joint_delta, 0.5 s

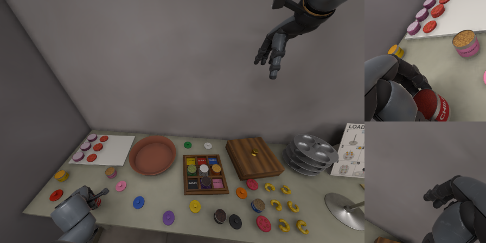R joints 85 70 -40 89 -103 96 -145, 577 -187 578, 0 0 -100, 100 0 0, 96, tips 17 -13 122, 29 106 123, 6 107 125, -18 107 121. L joints -51 42 -7 131 -13 -65 89, 268 431 75, 0 0 -100, -55 -84 0, 40, tips 16 -20 123, 26 -76 124, 6 -76 124, -13 -40 61. Torso joints 813. Base. Camera 133 12 725, 73 10 -67, 14 -99 0

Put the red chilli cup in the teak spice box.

R501500500499500501499500 L597558410586508416431485t504475494i499515497m500514496r500499496 T499
